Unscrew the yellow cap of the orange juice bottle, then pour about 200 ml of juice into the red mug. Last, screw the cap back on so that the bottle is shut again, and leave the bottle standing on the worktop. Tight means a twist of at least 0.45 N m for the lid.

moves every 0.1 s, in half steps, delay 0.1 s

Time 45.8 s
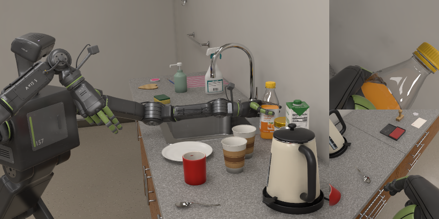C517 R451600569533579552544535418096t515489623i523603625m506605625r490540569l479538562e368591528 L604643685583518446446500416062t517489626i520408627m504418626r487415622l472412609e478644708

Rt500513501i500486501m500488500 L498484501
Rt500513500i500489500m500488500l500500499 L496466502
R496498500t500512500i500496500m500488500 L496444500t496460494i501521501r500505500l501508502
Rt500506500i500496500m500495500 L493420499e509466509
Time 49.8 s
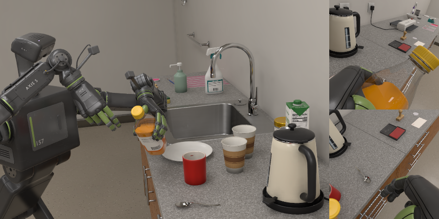C517 R452601569533579552544535418082t515498625i524596626m506593625r490540566l478539560e368591528 L472628595459570441417498556057t515485626i520410627m504418627r487416623l471416610e483633702

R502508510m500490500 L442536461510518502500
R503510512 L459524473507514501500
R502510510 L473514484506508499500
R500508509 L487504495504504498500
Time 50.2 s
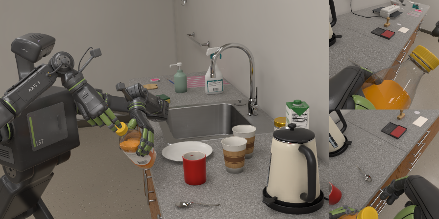C517 R453603571533579552544535418059t515509625i524584626m506583625r490540566l478539560e369592528 L463635588452572450424494564057t515485626i520410627m504418627r487416623l471416610e484636694

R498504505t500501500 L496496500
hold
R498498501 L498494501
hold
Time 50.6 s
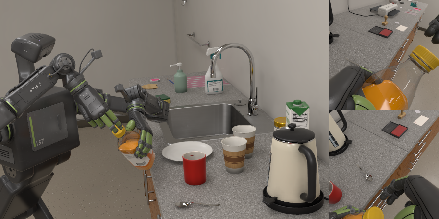C517 R453604571533579552544535418059t515510624i524584626m506583625r490540566l478539560e369592528 L462635588452572450424494565057t515485626i520410627m504418627r487416623l471416610e484636693

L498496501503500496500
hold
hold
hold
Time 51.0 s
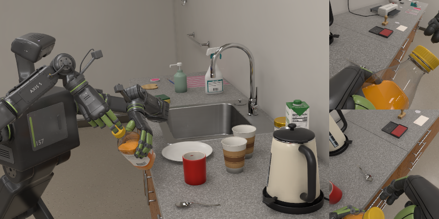C517 R453604571533579552544535418059t515510624i524584626m506583625r490540566l478539560e369592528 L463635588452573450424494565057t515485626i520410627m504418627r487416623l471416610e484636693

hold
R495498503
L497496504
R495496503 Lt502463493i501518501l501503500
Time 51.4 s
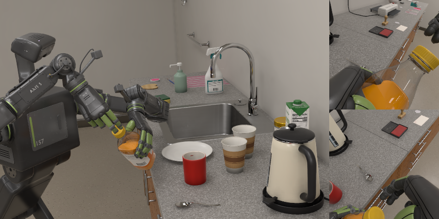C517 R453604572533579552544535418058t515510624i524584626m506583625r490540566l478539560e369592528 L462635588452573450424494565057t515485626i520410627m504418627r487416623l471416610e484636693

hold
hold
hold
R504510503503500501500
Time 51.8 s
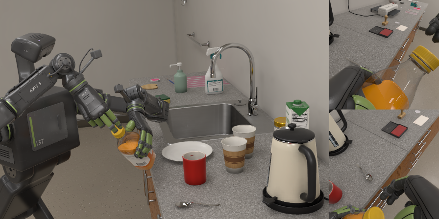C517 R453604572533579552544535418058t515510624i524584626m506583625r490540566l478539560e369592528 L462636588452573450424494565057t514485626i520409627m504418627r487415623l471415610e484636694

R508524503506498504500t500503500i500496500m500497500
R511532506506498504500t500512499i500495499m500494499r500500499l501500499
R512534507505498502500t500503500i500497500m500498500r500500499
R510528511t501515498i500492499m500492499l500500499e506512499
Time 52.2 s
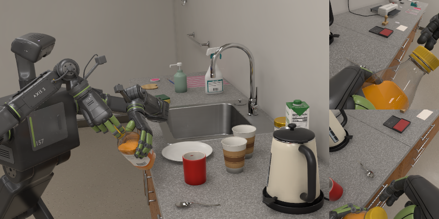C517 R455610573531577555545540420047t515517624i524580625m506579625r490540566l479539559e371596528 L463636588452573450424494565057t514485626i520409627m504418627r487415623l471415610e484636694

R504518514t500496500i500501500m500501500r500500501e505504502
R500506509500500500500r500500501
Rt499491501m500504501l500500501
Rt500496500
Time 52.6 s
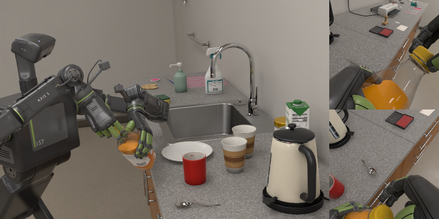C517 R456613574531577556545540420051t515514624i524580625m506580625r490540566l478539559e372596528 L462636588452573450424494565057t514485626i520409627m504418627r487415623l471415610e484636693

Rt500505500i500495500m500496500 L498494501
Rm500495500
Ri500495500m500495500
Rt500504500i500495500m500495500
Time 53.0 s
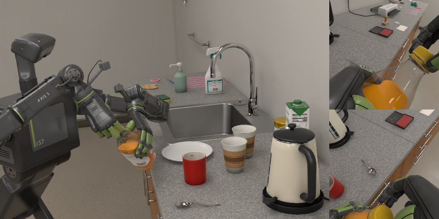C517 R456613574531577556544540420042t515518624i524575625m506575625r490540566l478539560e372596528 L462635588452573450424494565057t514485626i520409627m504418627r487415623l471415610e484636693

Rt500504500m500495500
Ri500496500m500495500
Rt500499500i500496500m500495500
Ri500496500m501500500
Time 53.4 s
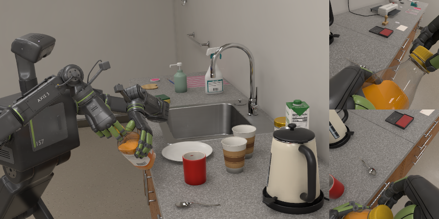C517 R456613574531577556545540420036t515520625i524570625m506571626r490540566l478539560e372596528 L462635588452573450424494565057t514485626i520409627m504418627r487415623l471415610e484636693

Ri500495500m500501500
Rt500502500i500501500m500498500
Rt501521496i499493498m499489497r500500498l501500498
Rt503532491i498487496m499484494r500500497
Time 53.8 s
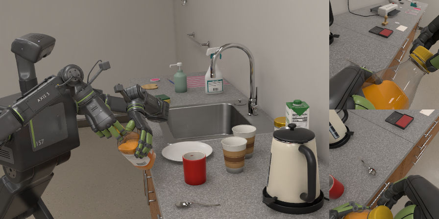C517 R456613574531577556544540420034t515520624i524569625m506570626r490540566l478539560e372596528 L462635588452572450424495565057t514485626i520409627m504418627r487415623l471415610e484636693

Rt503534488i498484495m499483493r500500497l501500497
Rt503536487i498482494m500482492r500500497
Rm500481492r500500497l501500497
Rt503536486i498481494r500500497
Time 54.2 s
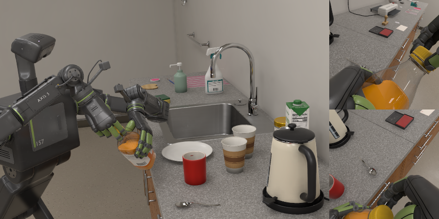C517 R456613574531577556545540420032t515522624i524568625m506570625r490540562l479539556e372596528 L462635588452573450424494565057t514485626i520409627m504418627r487415623l471415610e484636693

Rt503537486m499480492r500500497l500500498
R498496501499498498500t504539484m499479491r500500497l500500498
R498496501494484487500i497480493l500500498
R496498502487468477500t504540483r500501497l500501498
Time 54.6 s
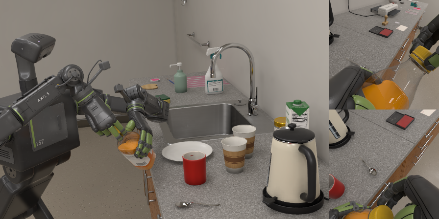C517 R457613575531577556550537422031t516523624i524568625m505570625r490540559l479539553e371597528 L463635588452572450424494565057t514485626i520409627m504418627r487415623l471415610e484636693

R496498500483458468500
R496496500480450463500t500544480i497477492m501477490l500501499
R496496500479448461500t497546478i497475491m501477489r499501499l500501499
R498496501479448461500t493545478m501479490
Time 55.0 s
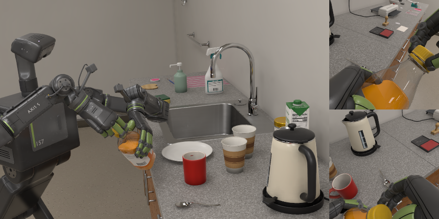C517 R456613574530577556579512440028t529524624i523568625m505565624r490541557l478541552e364606523 L463635588453572449423495564057t515485626i520409627m504417627r487415623l471415610e484636694

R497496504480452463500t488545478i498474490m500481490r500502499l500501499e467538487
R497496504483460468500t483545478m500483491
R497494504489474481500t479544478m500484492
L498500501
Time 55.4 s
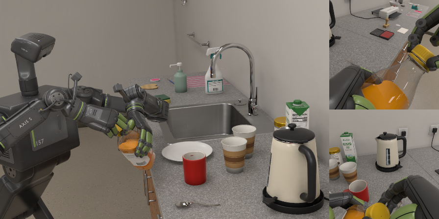C517 R456613574531577555592490463024t537527622i523568625m505562623r490543556l478542551e359612521 L462635588454572448423497564057t515485626i520409627m504417627r487415623l471415610e484636694

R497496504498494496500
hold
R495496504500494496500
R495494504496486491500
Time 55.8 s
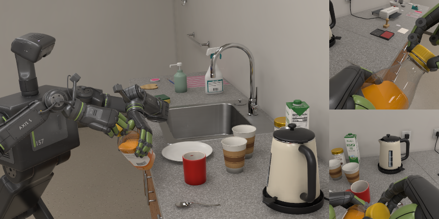C517 R457613574531577556593489464024t537527622i523568625m505562623r490543556l478542551e359612521 L463635588454572448423497563057t515485626i520409627m504417627r487415623l471415610e484636694

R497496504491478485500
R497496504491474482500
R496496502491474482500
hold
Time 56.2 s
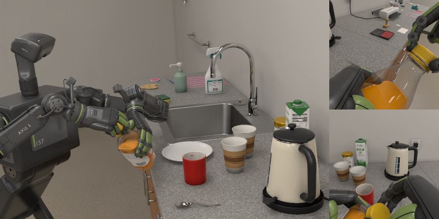C517 R456613575531577556595477479029t525524624i524568625m505567625r490543556l478542551e357616521 L463635588454572449423496564057t515485626i520409627m504418627r487415623l471416610e484636694

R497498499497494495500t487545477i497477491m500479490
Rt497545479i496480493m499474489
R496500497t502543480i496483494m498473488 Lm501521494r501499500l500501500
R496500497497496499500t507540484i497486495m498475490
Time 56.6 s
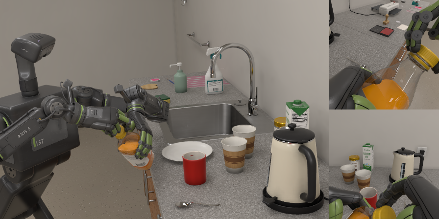C517 R456613575532576556595474482028t500525622i525563624m507572626r490543556l478542551e357617521 L462636588452573451423493564057t517485626i520409627m504418627r487416623l471416610e484636693

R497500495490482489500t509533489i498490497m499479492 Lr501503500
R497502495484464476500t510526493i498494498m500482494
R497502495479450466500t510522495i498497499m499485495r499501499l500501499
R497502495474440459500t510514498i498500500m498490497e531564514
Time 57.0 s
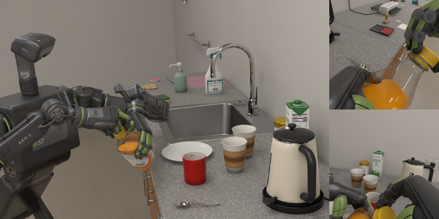C517 R456613575532576556590458507030t504523623i525564624m508571625r490543556l478542550e358623521 L462636588452573451423493564057t517485626i520408627m504417627r487415623l471416610e484636693

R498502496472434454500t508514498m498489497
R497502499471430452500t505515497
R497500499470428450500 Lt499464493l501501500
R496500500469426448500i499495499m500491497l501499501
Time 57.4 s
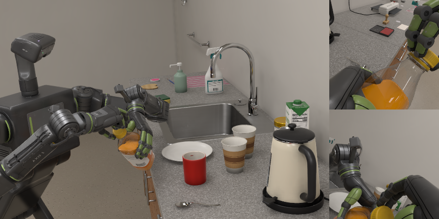C517 R456613575531577556555437555033t514521624i524567625m507570625r490544555l478543550e369634526 L463636588452573451424493564057t516485626i520408627m504417627r487415623l471416610e484636693

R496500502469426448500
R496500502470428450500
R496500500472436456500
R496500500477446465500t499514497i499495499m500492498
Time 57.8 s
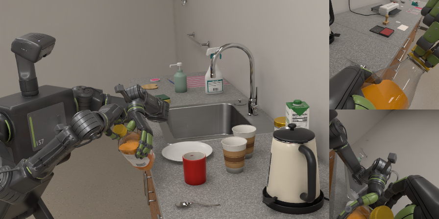C517 R456613575532576556496442581033t514521624i524567625m507570625r490544555l478542551e385631534 L463636588452572450423494564057t515485626i520408627m504417627r488415623l472415610e484636693

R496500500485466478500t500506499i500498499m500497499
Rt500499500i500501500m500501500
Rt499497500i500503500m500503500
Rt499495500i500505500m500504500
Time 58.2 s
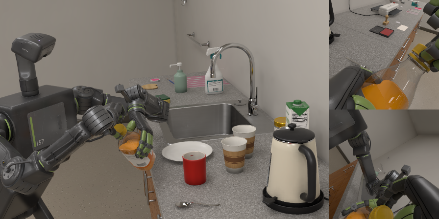C517 R456613574531576557478448582036t515519624i525569625m507572625r490544555l478542551e389628537 L463636588452572450424494564057t515485626i520409627m504417627r488415623l472415610e484636694

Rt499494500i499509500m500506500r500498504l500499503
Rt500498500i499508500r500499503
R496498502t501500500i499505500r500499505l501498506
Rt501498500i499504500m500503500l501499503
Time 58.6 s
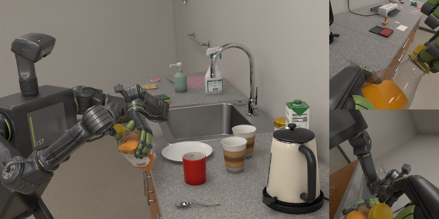C517 R456613574531577556479448583048t514515624i524578625m507578625r490542559l478540554e389628537 L462636588452572450424494565057t514484626i521409627m504417627r488415623l472415609e484636694

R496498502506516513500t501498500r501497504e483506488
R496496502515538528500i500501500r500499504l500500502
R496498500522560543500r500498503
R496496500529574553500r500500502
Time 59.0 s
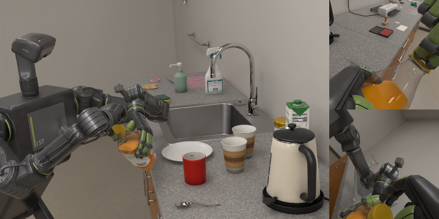C517 R456613575530578555510440579052t515514624i524580625m507580625r490540564l478540557e382632532 L463636588452572450424494565057t514484626i521409627m504417627r488415623l472415609e484636694

R496496500534580557500r500500502l500500502e412514458
R496496502534580557500
R497494504531576552500l501500501e418458461
R497494504529572548500
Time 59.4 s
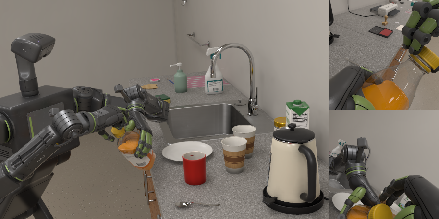C517 R456612575530577556572443540052t515513624i524580625m507580625r490540566l478540559e364630523 L462635588452573450424494565057t514484626i521409627m504417627r488415623l472415609e484636694

R498496501527568549500 Lt503464493i501518501m500522494r500503499
R501496502527564547500
R501494502528564544500
R499496503529568548500 Lt504464493r500505500l500503501
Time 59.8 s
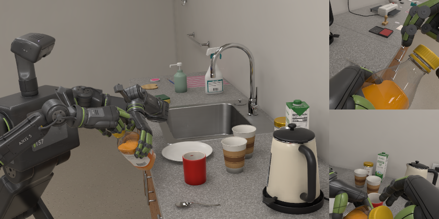C517 R456612575530577556595470490052t515513624i524580625m507580625r490540566l479540559e357616520 L462635588452573450424494565057t514484626i521409627m504417627r487414622l472415609e484636693

R499496503530574554500
R501496502532580558500
R503496501534582559500 Ll500504501
R501496502531578556500
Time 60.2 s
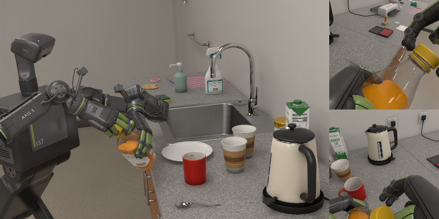C517 R457612575531577556576516437052t515513624i524580625m507580625r490540566l479540559e364602524 L462635588452573450424494565057t515484626i521409627m504417627r487415623l471415610e484636693

R499498503527564547500
R498498501517544532500
R497498499507520514500
R496498500502504504500
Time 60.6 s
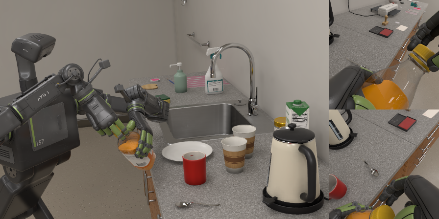C517 R457612575531577556545540420052t515513624i524580625m507580625r490540566l479540559e372594529 L463636588452572450424494565057t515484626i521409627m504417627r487415623l471415610e484636693

hold
hold
R494496501497500499500t500503500i500499500m500499500
R491496500496500500500t500508499i500496500m499496499r500500498l500500499 Ll501505501
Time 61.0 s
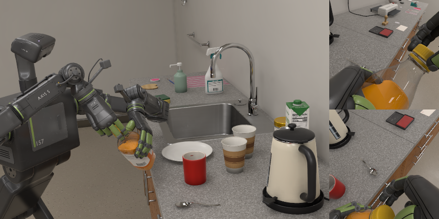C517 R457612575531577555545540420051t515514624i524580625m507580625r490540566l479540559e372594529 L462635588452573450424494565057t515484626i521409627m504417627r487415623l471415610e484636693

R493496499t500505500i500495500m500495500r500501500l500499501
Rt500504500i500495500m500496500r500500501
Rt500503501i500496501m500496501r500500501
Ri500496500m500496500
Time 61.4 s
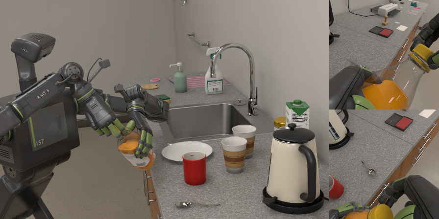C517 R456612574530578554545539419039t515520624i524574625m506575625r490540566l479539560e372594529 L462635588452573450424494565057t515485626i521409627m504417627r487415623l472416610e484636693

Rt500504500i500495500m500495500
Rt500505500i500494500m500501500
Rt500500499m500501500
Rt500506499i499498500m500496499r500500499l500500499
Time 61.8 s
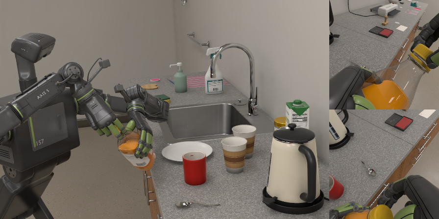C517 R456612574530578554545539419036t515522625i524570626m506574626r490540566l479539560e371594529 L463635588452572450424494565057t515485626i521409627m504417627r487415623l472416610e484636694

Rt501513497i499495498m500493498r500500497l501500497
R496498502498496496500t501511498i499496499m500494499
R496498500491480486500t501512498i500495499r500500497l501501497e481510489
R496498500485462472500m500494499r500500497l501501497
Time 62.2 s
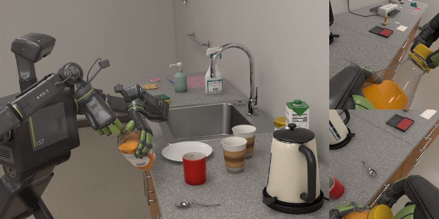C517 R456612575530578554551535421034t516523624i524571626m507573625r490540563l479539557e370595528 L463635588452572450424495565057t515485626i521409627m504417627r487415623l472416610e484636694

R496498500477444460500i499494498r500500497
R497498499473430451500t499511497r500500497l500500498
R497498499471424447500t499512497m500494498r500500497l500500498
R497498499471424447500t499515497i500493499m500493498l500500498e458566480
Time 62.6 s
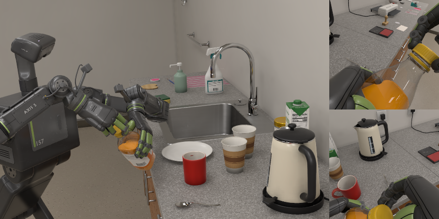C517 R456612574530578554588499452034t516523624i523570625m507572625r490540560l479540554e361606522 L463635588452572450424494564057t515485626i521409627m504417627r487415623l472416610e484636694

R497498499472428449500t499517496r500501498l500501498
R498496501473432451500i499493499m499493498r500501498
R499498503473434453500l500501499e518580505
R499498503473432453500r499501499l500501499e547604520 Le503498496
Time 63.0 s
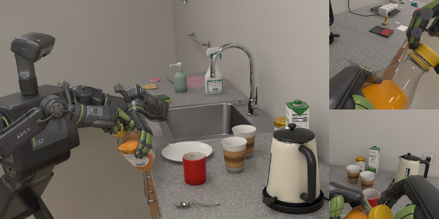C517 R456611574530578554592461504033t516523624i523570625m506572625r490541557l479541552e358620521 L462635588452572450424494564057t516485626i521409627m504417627r487415623l472416610e484636693

R498500501471430452500e566604533
R497498499471426447500
R496502502469422448500r500502499 Li501519501l502503500
R497498504468422446500
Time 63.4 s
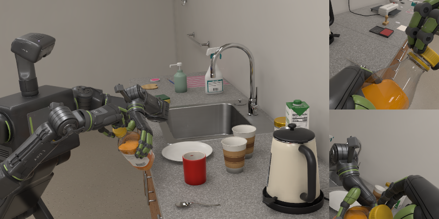C517 R456612574531578555557439555033t516523624i523570625m506572625r490542557l478541551e372636528 L463636588452572450424494564057t516485626i521409627m504417627r487415623l472416610e484636694

R495496504470428450500
R496498506474440459500
R495496504482458471500
R495494503490478487500
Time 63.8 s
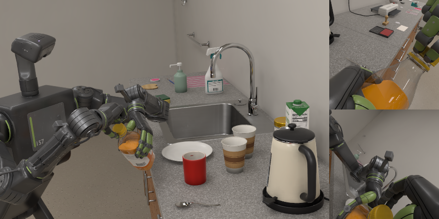C517 R456611574532577555508440580033t516523624i523570625m506572625r490543556l478541551e384633534 L463635588452572450424494564057t516484626i521409627m504417627r487415623l472416610e484636694

R493492499
R494488496t498517496m501493498
R494490496
hold
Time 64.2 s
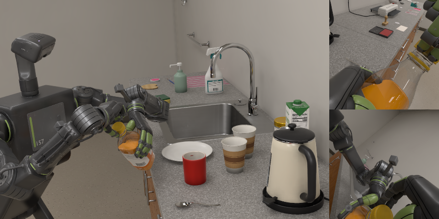C517 R455610573531578554505442581033t515523624i523570625m507572625r490543556l478541551e385631534 L463635588452572450424494565057t516484626i521409627m504417627r487415623l472416610e484636694

hold
hold
R492486493
R485472483
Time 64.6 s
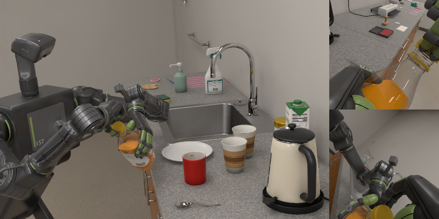C517 R455609573530578554505442581033t513523624i523570625m507573625r490543556l478541551e385630534 L463635588452572450424494565057t516484626i521409627m504417627r487415623l472416610e484636694

R480456472 L502488504503498501500
R478448466t502517496 L505480506503496505500
R480454472 L510470511501494511500
R484466481 L515462513501490515500t501464493i501518501l500503501
